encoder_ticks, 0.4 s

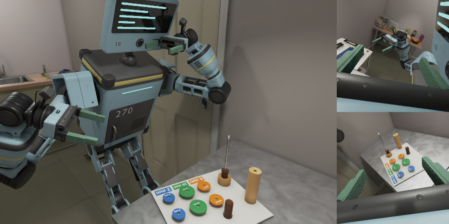R joints 36 48 36 131 -74 84 -9, 397 -319 332, 54 76 -35, 78 -61 -12, 110. L joints 103 18 -18 135 -93 75 38, 303 11 533, 15 -98 -14, -98 -17 13, 110. Torso joints 414. Base. Camera 915 -541 580, -67 65 -35, 70 71 -1
2455,2592,2455,3534,1206,3004,1944,110,3223,2258,1838,3580,992,2907,2481,110,414,0,0,2048

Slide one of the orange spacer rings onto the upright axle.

2456,2574,2271,3598,1038,2912,1976,110,3223,2258,1838,3579,992,2907,2481,110,414,0,0,2048
